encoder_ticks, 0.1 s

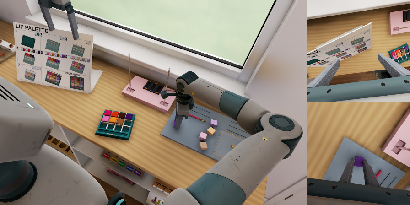R joints 91 30 -102 99 -91 78 -43, 609 -132 34, 0 0 -100, 93 38 0, 28. L joints 117 57 -97 85 -77 106 -151, 605 458 317, 0 0 -100, 0 -100 0, 128. Torso joints 650. Base. Camera 42 -243 813, 60 26 -76, 45 -89 6
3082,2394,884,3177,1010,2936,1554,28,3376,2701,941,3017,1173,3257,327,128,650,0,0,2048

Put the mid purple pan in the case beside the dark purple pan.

3088,2395,887,3178,1016,2941,1552,0,3376,2701,941,3017,1173,3257,327,128,650,0,0,2048
